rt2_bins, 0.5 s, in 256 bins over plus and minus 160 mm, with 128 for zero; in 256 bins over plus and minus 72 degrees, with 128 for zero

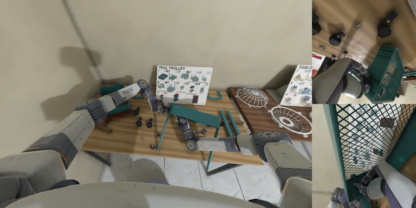R 538 -76 135, 37 81 45, 92 -28 -26, 0, tips 15 39 124, 16 53 126, 6 44 65, -10 42 58, -22 41 52. L 553 -33 148, -28 -96 0, 41 -12 91, 15, tips 15 -32 124, 24 -62 125, 7 -63 125, -10 -40 61, -21 -40 56. Base. Head 5 49. Camera 127 6 678, 65 5 -76, 8 -100 0

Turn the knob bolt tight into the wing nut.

0 128 128 128 128 128 128 255 128 128 128 128 128 128 128 128 128 128 128 128 128 128 128 128 128 127 112 79 132 254 128 128 128 128 128 128 128 128 128 128 127 125 128 127 125 128 128 128 128 128
